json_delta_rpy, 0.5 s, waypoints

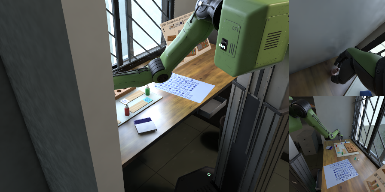R 596 -390 783, 0 0 -100, 81 -59 0, 36, tips 15 22 125, 23 72 126, 6 72 125, -10 40 66. Base. Camera 695 594 1552, -34 -75 -57, -91 42 -2

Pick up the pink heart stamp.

{"arm": {"position": {"x": -0.5, "y": -0.2, "z": -0.3}, "grip": 0.20, "thumb": {"thumb_x": 0.1, "thumb_y": 9.3, "thumb_z": 0.0}, "index": {"index_x": 0.0, "index_y": -8.5, "index_z": 0.1}, "middle": {"middle_x": 0.0, "middle_y": -8.4, "middle_z": 0.1}, "ring": {"ring_x": 0.0, "ring_y": 0.0, "ring_z": 0.1}}}
